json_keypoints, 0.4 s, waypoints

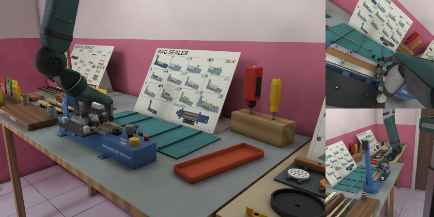R 300 -317 870, 12 3 -99, 42 -91 3, 0, tips 13 38 106, 25 54 109, 7 45 70. Base. Camera -499 -459 1138, 96 -5 -26, -6 -100 -1
{"arm": {"points": [285.1, -320.1, 988.6, 295.5, -307.5, 869.3, 304.0, -325.7, 869.8], "thumb": [13.0, 37.9, 106.3], "index": [24.9, 53.7, 108.6], "middle": [6.8, 45.0, 70.1]}, "base": [0.0, 0.0, 0.000]}

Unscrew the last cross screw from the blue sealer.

{"arm": {"points": [284.7, -320.3, 987.0, 294.6, -306.6, 867.7, 304.0, -326.8, 868.2], "thumb": [14.6, 34.1, 105.3], "index": [22.0, 58.9, 107.6], "middle": [6.8, 45.0, 70.2]}}
